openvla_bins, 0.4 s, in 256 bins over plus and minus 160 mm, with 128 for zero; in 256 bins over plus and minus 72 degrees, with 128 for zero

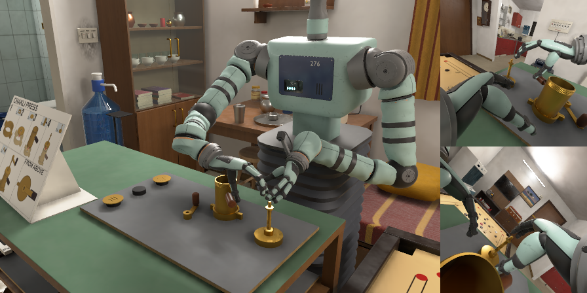R 69 112 853, 41 91 0, 69 -31 -65, 70, tips 13 -1 105, 20 81 106, 5 81 106. L 117 116 959, -84 55 2, -18 -31 93, 81, tips 13 10 103, 20 -89 104, 5 -89 105. Base. Camera 494, -1 -95 -32

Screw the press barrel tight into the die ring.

128 128 128 128 128 128 227 128 127 128 128 128 128 128 128 128 75 153 127 129 127 128 255 128 128 128 128 128 128 128 128 128 128 128 128
